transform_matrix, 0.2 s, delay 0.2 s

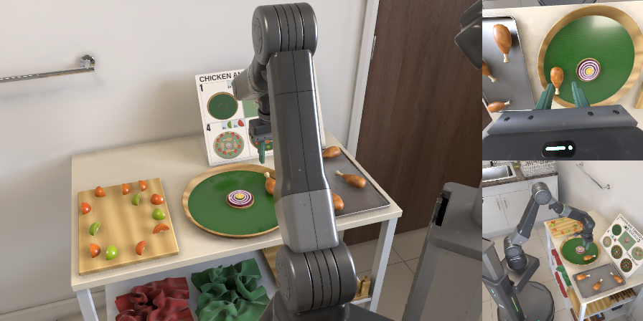R 358 -429 145, 0 0 -100, 66 75 0, 36. Base. Camera -109 560 866, 41 -72 -56, -87 -49 -1
matrix: -0.749 0.662 -0.002 0.358 0.662 0.749 0.000 -0.429 0.001 -0.001 -1.000 0.145; gripper: 0.036
base: 0.000 0.000 0.000

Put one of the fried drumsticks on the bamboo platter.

matrix: -0.698 0.716 0.005 0.356 0.716 0.698 0.001 -0.446 -0.002 0.004 -1.000 0.096; gripper: 0.056
